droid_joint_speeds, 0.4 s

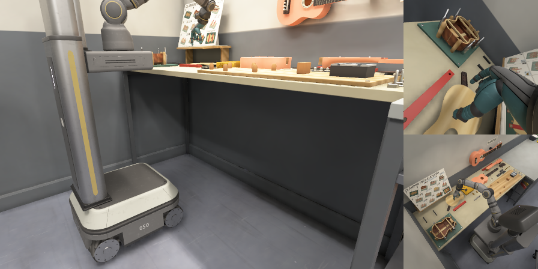R joints 23 53 41 64 2 69 -87, 563 87 936, 0 -6 -100, 0 100 -6, 44, tips 12 1 104, 13 78 105, 6 37 62. Torso joints 526. Base. Camera -353 -1110 877, 59 74 -32, 78 -62 -1

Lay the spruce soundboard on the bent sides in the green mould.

[0.00, 0.00, 0.00, 0.00, 0.00, 0.00, 0.00, 0.45, 0.000, 0.000, 0.000, 0.000, 0.000, 0.000, 0.000, 0.000, 0.000, 0.000, 0.141, -0.201, -0.001]
